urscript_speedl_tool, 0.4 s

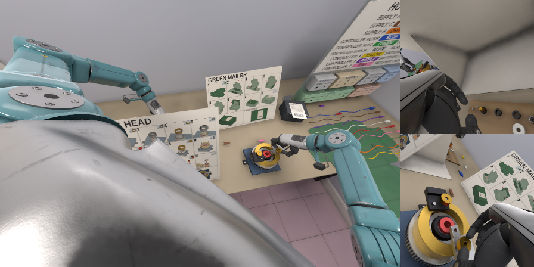R 366 570 262, 1 100 1, -70 0 72, 9, tips 17 29 106, 18 64 108, 6 43 68. L -201 568 415, 0 100 0, -75 0 66, 11, tips 17 -28 107, 18 -66 107, 6 -44 74. Base. Head 39 58. Camera 674, 0 85 53, 100 0 0

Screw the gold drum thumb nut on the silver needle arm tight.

speedl(in_tool([0.001, -0.001, 0.002, 0.00, 0.00, 0.37]), a=5) # right
rq_move(255) # right
set_thumb([0.002, 0.008, -0.002]) # right
set_index([0.002, -0.005, -0.002]) # right
set_middle([0.000, 0.003, -0.005]) # right
speedl(in_tool([0.000, 0.000, 0.000, 0.00, 0.00, 0.00]), a=5) # left
rq_move(224) # left
set_thumb([0.000, 0.000, 0.000]) # left
set_index([0.000, 0.000, 0.000]) # left
set_middle([0.000, 0.000, 0.000]) # left
set_base([0.000, 0.000, 0.000])
set_head([0.00, 0.00])
